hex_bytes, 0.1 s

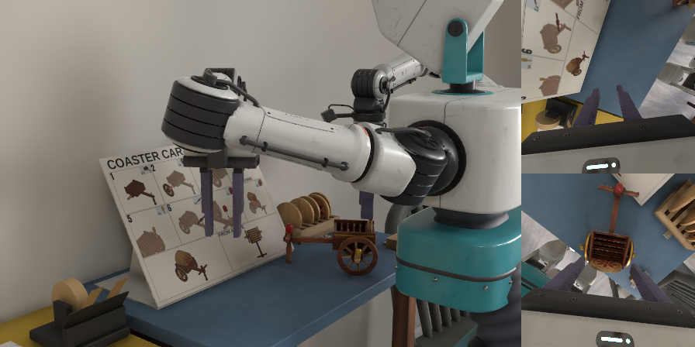R 222 358 1331, 0 100 0, 12 0 99, 104. L -70 344 1122, 0 100 0, 99 0 -15, 40. Camera 492, 0 21 98, 100 1 0

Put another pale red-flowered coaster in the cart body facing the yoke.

8B38BB7CA7FE8046E0306800800800800800800B05
